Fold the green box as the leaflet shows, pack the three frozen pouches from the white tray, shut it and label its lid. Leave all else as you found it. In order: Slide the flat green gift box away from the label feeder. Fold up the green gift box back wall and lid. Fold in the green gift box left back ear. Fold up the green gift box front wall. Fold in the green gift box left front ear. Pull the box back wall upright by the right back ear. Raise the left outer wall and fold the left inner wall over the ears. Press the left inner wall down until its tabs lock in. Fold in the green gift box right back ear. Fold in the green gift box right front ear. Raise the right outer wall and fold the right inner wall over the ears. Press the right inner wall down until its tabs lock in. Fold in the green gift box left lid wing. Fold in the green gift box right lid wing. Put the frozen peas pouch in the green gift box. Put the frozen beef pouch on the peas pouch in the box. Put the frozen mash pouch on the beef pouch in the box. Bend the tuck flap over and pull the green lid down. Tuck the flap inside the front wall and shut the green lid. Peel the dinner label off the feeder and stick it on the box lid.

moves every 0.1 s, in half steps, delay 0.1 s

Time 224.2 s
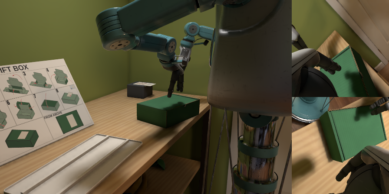C515 R546558587493577563466557426016t515524624i516567625m506544574e623517573 L532566516496600504451502413096t515512623i521398625m504394625e480505436

R472508522531478492500t500506499i500494499m500500499
R472508524533478492500t499497501i499504501m500500501
R474510524533478492500t500504499i500497499
R474512524531478492500t501511497i502490497m500500497
R472516524531478492500t500501500i500500501m499500500
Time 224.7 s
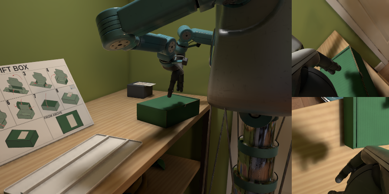C515 R539559594484559579483577439009t516530624i516564624m506543574e618516573 L532566516496600504451502413096t515512623i521398625m504394625e480505436

R472520526533478492500t499494502i499506502m500500501
R472526524533476492500
R474530524531478492500
R476532524531478492500
R474532526531478492500
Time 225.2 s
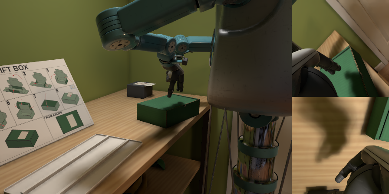C515 R531564601470536588499592462011t515528625i516565625m506543574e612518571 L532566516496600504451502413096t515512623i521398625m504394625e480505436

R474532526531478492500
R474530526531478492500
R478528524529478492500
R485518515518486495500
hold
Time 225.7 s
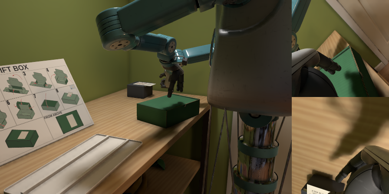C515 R524572608454514588511599490012t515528625i516565625m506544574e607520568 L532566516496600504451502413096t515512623i521398625m504394625e480505436

hold
R502500500500500500500
hold
R495516514
R481540539500498500500
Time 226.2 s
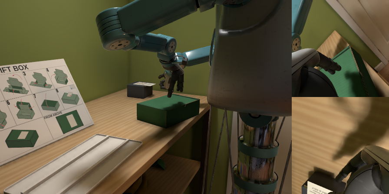C515 R523573609452511587512599493012t515528625i516565625m506544574e607521567 L532566516496600504451502413096t515512623i521398625m504394625e480505436

R474544552
R476528548
R479512541
R479506539
R477506540
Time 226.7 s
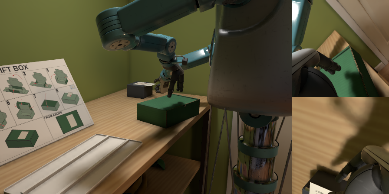C515 R517580620452511587512599494012t515528625i516565625m506544574e598521563 L532566516496600504451502413096t515512623i521398625m504394625e480505436

R477506540
R484502529
R493500514
hold
hold
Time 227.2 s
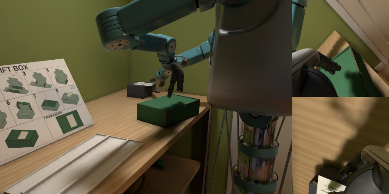C515 R513581628452511587512599494012t515528625i516565625m506544574e587518558 L532566516496600504451502413096t515512623i521398625m504394625e480505436

hold
Rt500507500i500496500
hold
Rt500506500i500495500
Rt500506500i500495500
Rt500505500i500495500
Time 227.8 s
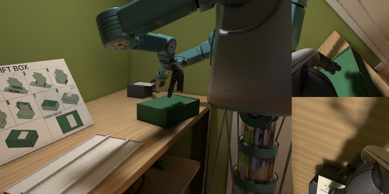C515 R513581628452511587512599494003t515534625i516561626m506544574e587518558 L532566516496600504451502413096t515512623i521398625m504394625e480505436

Rt500506500i501495500
Rt500506500i501495500
Ri501495500
Rt500502499
Rt500505498i500495498m500500499
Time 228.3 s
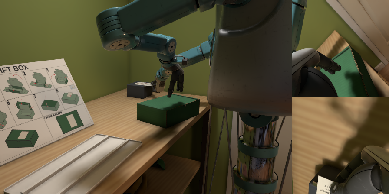C515 R513581627452511587512599494000t515541625i517555626m506544574e587518558 L532566516496600504451502413096t515512623i521398625m504394625e480505436

Rt501506498m500500497
Rt501508498i501495498
Rm500500497
R500498498m500500497
R506484496t500506498i501494498m500500497
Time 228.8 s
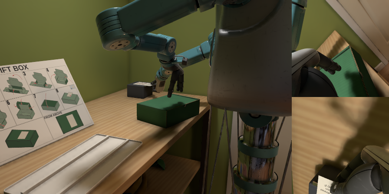C515 R513581628452511587512599494000t515543625i517554626m506544571e587518558 L532566516496600504451502413096t515512623i521398625m504394625e480505436

R515468491
R529452482m500500497
R540440477 L496500500498502500500
R543442465 L467502506494510494500
R540452451498502498500 L435502513489518487500
